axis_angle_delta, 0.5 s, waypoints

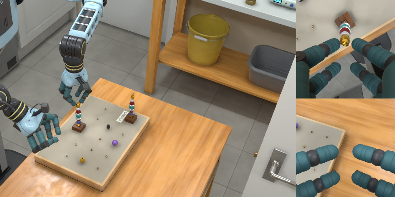R 526 -240 1102, 67 24 -70, 34 -94 0, 14, tips 19 -15 109, 19 15 109, -19 15 109, -19 -15 109. L 437 1 1048, 0 0 -100, -56 -83 0, 13, tips 19 15 131, 19 -14 131, -19 -14 131, -19 14 131. Base. Camera 1072 -954 2086, -27 70 -67, 90 42 8

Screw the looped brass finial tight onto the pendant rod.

right position: 0.0 0.0 0.0; thumb: 0.0 0.0 0.0; index: 0.0 0.0 0.0; middle: 0.0 0.0 0.0; ring: 0.0 0.1 0.0
left position: 0.1 -2.1 0.0; rotation: 0.00 0.00 1.00 70.8; gripper: 1.3; index: 0.0 0.0 0.0; middle: 0.0 0.0 0.0; ring: 0.0 -0.1 0.0
base: 0.0 0.0 0.0
